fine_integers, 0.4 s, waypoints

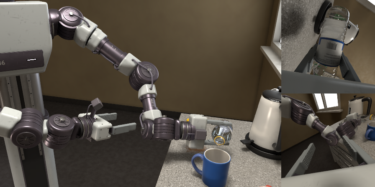R 423 275 161, -25 94 -21, 97 26 0, 88. L 575 605 102, 43 90 -10, -16 19 97, 57. Camera 1110 -28 554, -82 44 -37, 47 88 0
42269,27540,16109,-11504,-14942,-9269,8793,57466,60515,10170,2292,20361,17468,5718

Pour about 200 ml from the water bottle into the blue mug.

42256,27521,16112,-11503,-14941,-9270,8793,57465,60542,10264,2311,20349,17486,5440
